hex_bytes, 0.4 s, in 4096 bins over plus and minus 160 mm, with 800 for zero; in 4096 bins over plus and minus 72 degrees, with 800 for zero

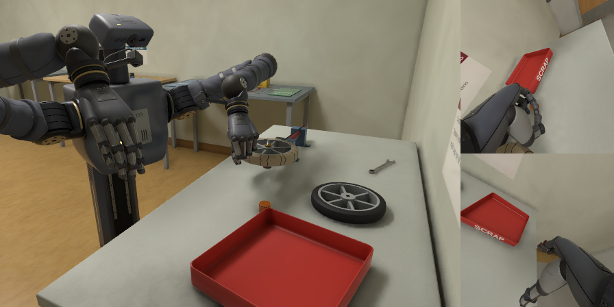R -196 212 547, 0 100 0, 66 0 -75, 96, tips 15 -12 123, 21 106 124, 4 106 125, -13 107 122, -28 104 102. L 19 330 816, 1 100 -4, -18 5 98, 3, tips 17 -34 106, 19 -58 108, 7 -45 65, -10 -42 57, -22 -41 52. Base. Camera 434, 0 35 94, 100 0 0

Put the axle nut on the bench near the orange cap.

800800800800800800000800800800800800800800800800800800800800800800960712BE38038077E5FFF800800800800800800800800800800800800800800800800800800
